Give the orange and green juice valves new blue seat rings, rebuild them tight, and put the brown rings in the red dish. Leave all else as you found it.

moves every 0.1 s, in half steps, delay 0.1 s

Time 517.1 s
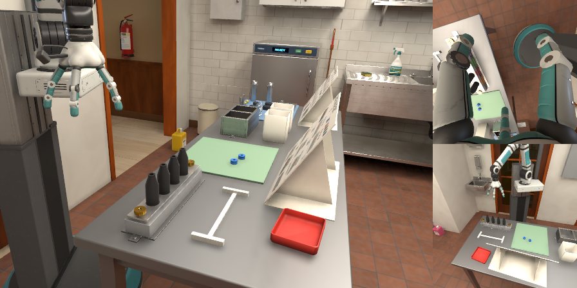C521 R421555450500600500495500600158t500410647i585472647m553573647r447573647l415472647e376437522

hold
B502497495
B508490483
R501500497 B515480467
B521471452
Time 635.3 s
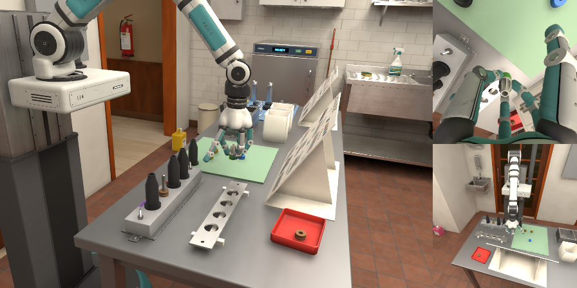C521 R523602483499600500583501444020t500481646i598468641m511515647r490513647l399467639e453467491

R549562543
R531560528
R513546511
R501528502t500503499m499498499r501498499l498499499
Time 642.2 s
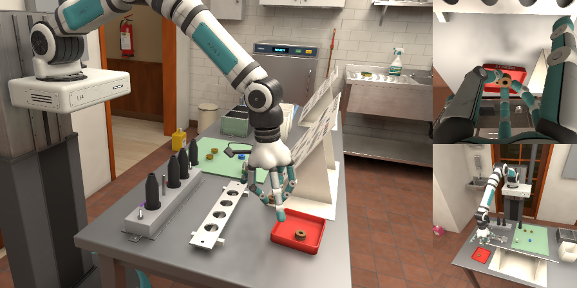C521 R543603419518598495593484533022t500480647i606466635m511515647r489515647l394466635e456486462

R552516486497486495500
R529506490498492497500
R510500497498496497500
hold
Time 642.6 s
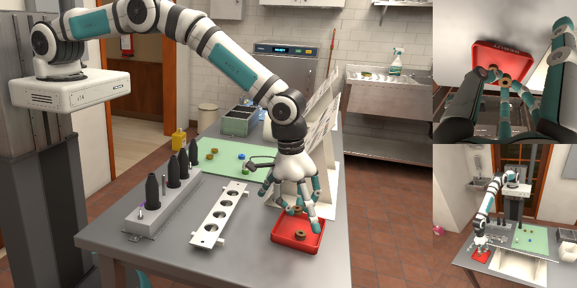C521 R556607416521598496588483543022t500480647i606466635m511515647r489515647l394466635e461500460

R497498499
hold
hold
Rt500504498m499497499r500498499
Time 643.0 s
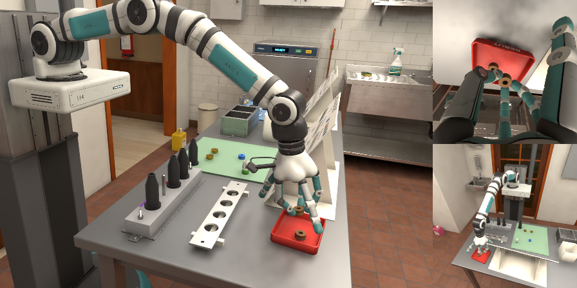C521 R556607416522597495588482544022t500480647i606466635m511515647r489515647l394466635e461500460

hold
hold
R501510502
R504524502
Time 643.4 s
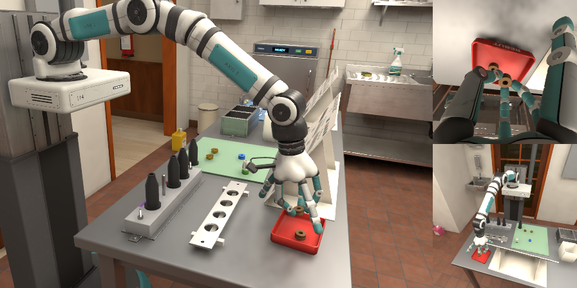C521 R556607415522597495588482544022t500481647i606466635m511516647r489515646l394466635e461500460

R502538503
R501540502
R498534501
R498524501500500500500t500503499m499498499r500499500
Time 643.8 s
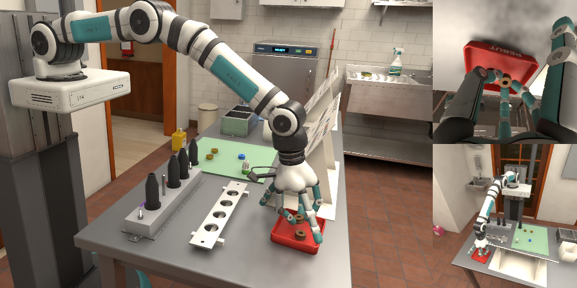C521 R557615416522597495588482544022t500481647i606466635m511516647r489515646l394466635e462506460

R498512501t500501500m500499500
R497506499t500499500m501500500r500501500
R497500499m501501500
Rt500499500r499501500
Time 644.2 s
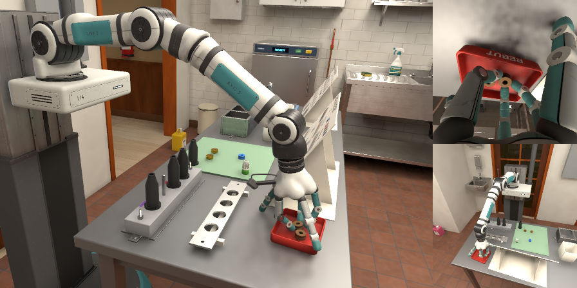C521 R557618416522597495588483544023t500480647i606466635m512516647r488515647l394466635e463510460

Rt500498500m501501500r499501500
Rt500496500m502503500r498502500
Rt500494500i502499498m503504500r497504500l498499498
Rt500494500i504498496l496499496
